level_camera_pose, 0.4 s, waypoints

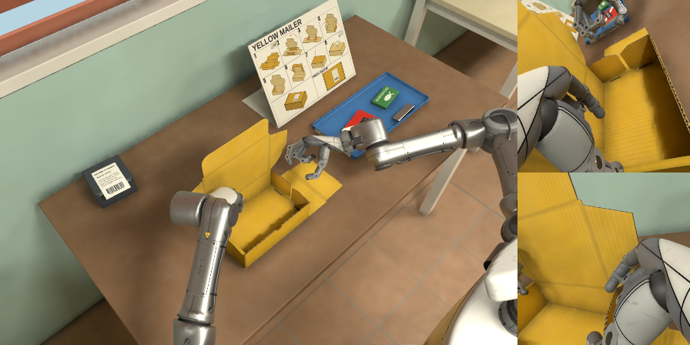R 110 997 777, -57 58 -58, -76 -12 63, 34, tips 13 15 127, 16 82 125, 7 47 81, -11 43 72. L -74 1007 616, 3 100 4, -50 6 -86, 38, tips 13 -14 134, 16 -90 136, 7 -47 80, -11 -44 71. Base. Camera 1901, 0 79 61, 100 0 0
R528749444443558442424488563034t500500500i500500500m500500500r500500500 L481752404503600504450506414038t500500500i500500500m500500500r500500500 B500500500

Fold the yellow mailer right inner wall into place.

R532750449460577451413484547020t501508496i501492498r500500499 L485750406502600503463504407029t500496500i500509500r500500499
